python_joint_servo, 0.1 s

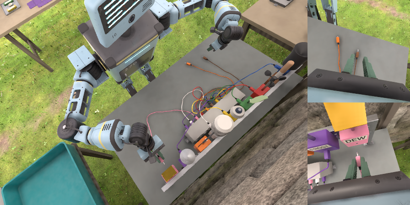R joints 118 46 -88 97 69 -75 53, 631 -248 184, 50 0 -87, 1 -100 1, 13. L joints 109 82 -86 114 107 -113 -141, 307 437 136, -50 -3 -87, -7 100 0, 26. Torso joints 418. Base. Camera 732 -209 972, -40 14 -90, 61 78 -16
right.servo_j([2.059, 0.799, -1.531, 1.697, 1.198, -1.317, 0.925])
right.gripper.move(0.013)
left.servo_j([1.906, 1.439, -1.498, 1.988, 1.860, -1.970, -2.464])
left.gripper.move(0.026)
torso.move(0.418)
base.move(0.000, 0.000, 0.000)

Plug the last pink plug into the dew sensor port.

right.servo_j([2.056, 0.778, -1.524, 1.624, 1.209, -1.304, 0.873])
right.gripper.move(0.000)
